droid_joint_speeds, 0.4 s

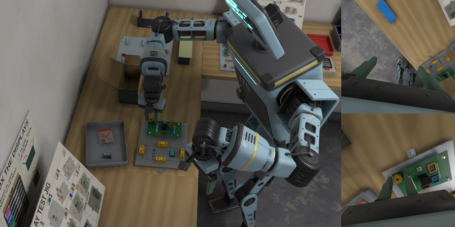R joints 102 37 -96 103 -100 80 -164, 476 -164 52, 0 0 -100, -78 63 0, 30. L joints 128 55 -88 89 100 -105 45, 512 361 306, 0 0 -100, 17 -98 0, 110. Torso joints 448. Base. Camera 958 1077 1430, -30 -64 -71, -93 38 5

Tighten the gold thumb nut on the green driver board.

[-0.03, 0.00, 0.03, 0.00, -0.01, 0.02, 0.46, 1.00, 0.00, 0.00, 0.00, 0.00, 0.00, 0.00, 0.00, 0.00, 0.000, 0.000, 0.000, 0.000]
